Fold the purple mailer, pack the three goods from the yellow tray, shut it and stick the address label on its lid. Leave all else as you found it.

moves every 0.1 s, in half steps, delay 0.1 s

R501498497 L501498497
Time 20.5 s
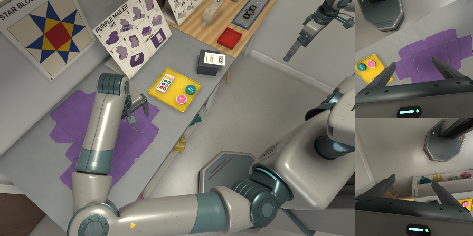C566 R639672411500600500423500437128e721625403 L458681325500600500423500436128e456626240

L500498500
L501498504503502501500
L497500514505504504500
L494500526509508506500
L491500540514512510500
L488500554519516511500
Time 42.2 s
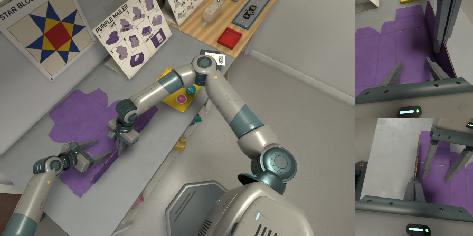C566 R437721305470588463421498561003e530659374 L416727314537579549580500440083e398654198

L502498496497500502460
L495476489497500502460
L483466461493500504460
L471456428491498508460
R505500497 L461466389488498511460e497456420
L457482365485500513490e499458406
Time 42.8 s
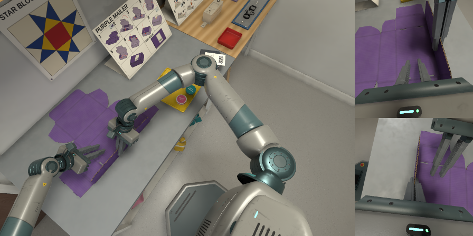C566 R437721305471588463420499561003e530659374 L414723309535581547580500440010e398650194

L452494351482500512500
L457498348480502513500
L479498355482500512500
L509496371485500510500
L547498398e514482421
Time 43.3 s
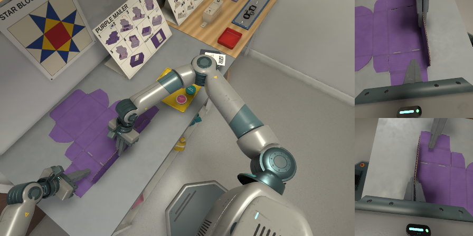C566 R437721305470588463421499561003e530659374 L405721282527588538580501440000e399643173

L575496432
L584496484
L573496533
L530496559
L490498567
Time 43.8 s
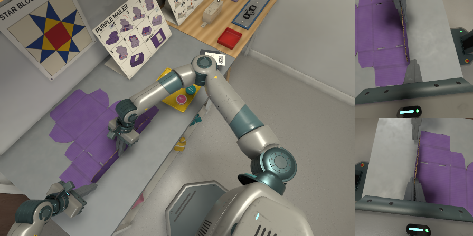C566 R437721305470588463421499561003e530659374 L417720270525591535580501441000e400640164

L461498567e492502573
L456498571
L469498579
L487498584
L511498584
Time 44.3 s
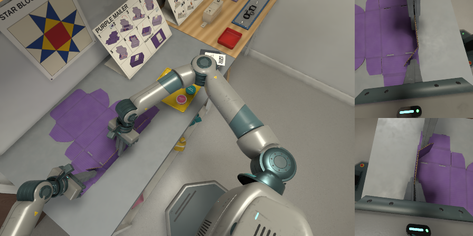C566 R437721305470588463421499561003e530659374 L412720284526591534580499440000e399640178

L531498578
L551498565
L564498548e506486556
L571498530
L568498515
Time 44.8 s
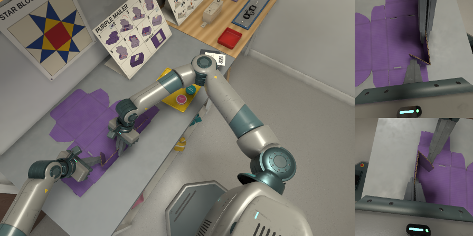C566 R437721305470588463421499561003e530659374 L417720299525591534580500440000e399639193

L549498505
L525498505
L493498522
L464498543
L433496555
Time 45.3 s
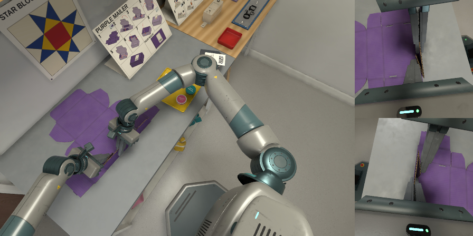C566 R437721305470588463421499561003e530659374 L426720301525591534580500440000e400636197

L409494554
L381494535495502503500
L365498511490502509500
L354504480479504519500e511496553
L350510457467506530500
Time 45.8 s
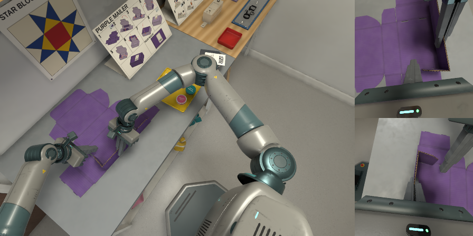C566 R437721305470588463421499561003e530659374 L407720310524592531580499440000e400641205

L348512439457508536500
L354516434454508539500
L383528444460508534500
L418536461470506527500
L454530478
